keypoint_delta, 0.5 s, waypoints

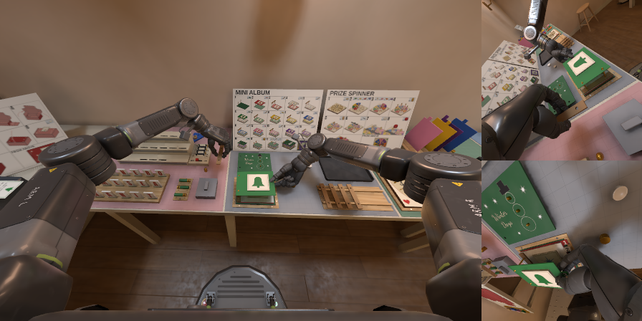R 125 534 364, -89 11 -45, 12 99 1, 0, tips 14 40 124, 24 53 125, 6 53 125, -10 43 56, -22 42 51. L -84 490 470, 1 100 0, -100 1 3, 15, tips 15 -29 125, 24 -59 126, 7 -60 125, -10 -41 63, -22 -40 58. Base. Head 0 47. Camera 605, 0 75 66, 100 0 0

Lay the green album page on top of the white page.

R498498499501521501504521501t500513495i499494497m500492496r500500500l500500500 L500500500515500500485500500t500496499i499502500m500501500r500500500l500500500 B500500500
